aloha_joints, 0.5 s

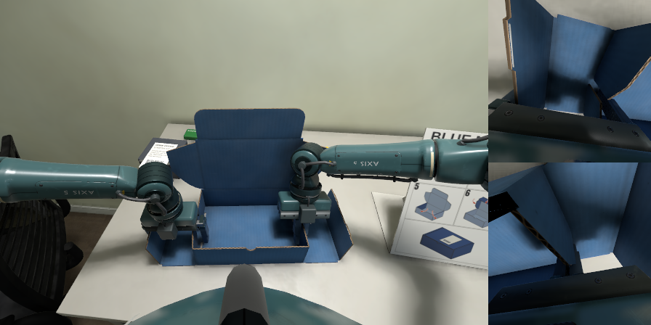R joints 80 32 -108 93 -80 79 -122, 376 -136 18, -38 0 -93, 1 -100 0, 3. L joints 79 43 -108 113 -107 68 -107, 379 155 15, 0 -4 -100, 0 -100 4, 110. Torso joints 383. Base. Head 0 44. Camera 109 0 534, 72 0 -69, 0 -100 0
[1.387, 0.756, -1.881, 1.969, -1.865, 1.190, -1.860, 1.00, 1.402, 0.556, -1.877, 1.625, -1.396, 1.378, -2.131, 0.03, 0.383, 0.000, 0.000, 0.000, 0.000, 0.769]

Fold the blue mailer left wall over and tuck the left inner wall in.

[1.381, 0.720, -1.867, 1.956, -1.860, 1.187, -1.830, 1.00, 1.385, 0.552, -1.882, 1.601, -1.383, 1.381, -2.146, 0.04, 0.382, 0.000, 0.000, 0.000, 0.000, 0.769]
